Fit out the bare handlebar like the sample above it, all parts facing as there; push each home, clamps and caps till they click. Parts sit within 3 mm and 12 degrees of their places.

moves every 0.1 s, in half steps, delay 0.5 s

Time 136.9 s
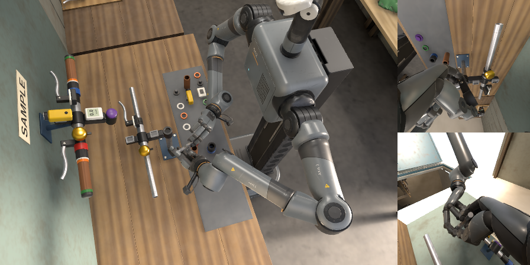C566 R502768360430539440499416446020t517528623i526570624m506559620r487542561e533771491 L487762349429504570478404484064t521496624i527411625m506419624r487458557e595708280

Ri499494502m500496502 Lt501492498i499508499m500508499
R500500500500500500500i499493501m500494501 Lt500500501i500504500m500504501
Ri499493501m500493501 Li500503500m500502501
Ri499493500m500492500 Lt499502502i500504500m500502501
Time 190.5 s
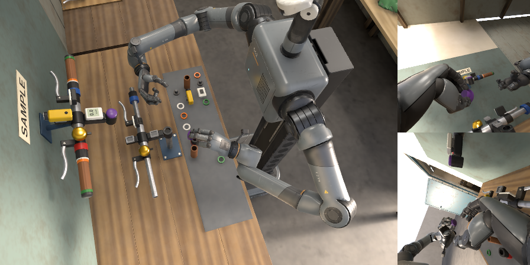C566 R472756405585483451456524414048t517514624i526579625m506579625r487540567e517754500 L503758364412535534540591509017t516470623i525438624m506434625r487458557e614736288

L493498517501502503500
hold
Lt505477492m500515493r500499500
hold
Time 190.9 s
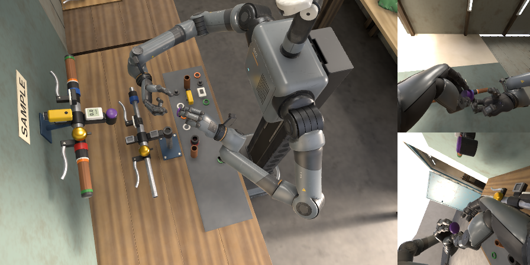C566 R476753394589485456460524411048t517514624i526579625m506579625r487540567e513755494 L494751383411518542526595515017t516470623i525438624m506434625r487458557e601760299

hold
R500500500
hold
L500500500
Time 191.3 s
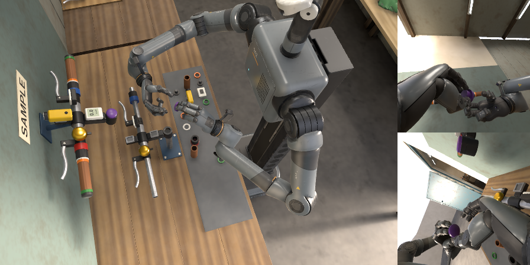C566 R477753394589485456460524411048t517514624i526579625m506579625r487540567e513755494 L492750386411515543524596516017t516470623i525438624m506434625r487458557e597764302

hold
hold
R503498499501500503500
R506496497503500506500
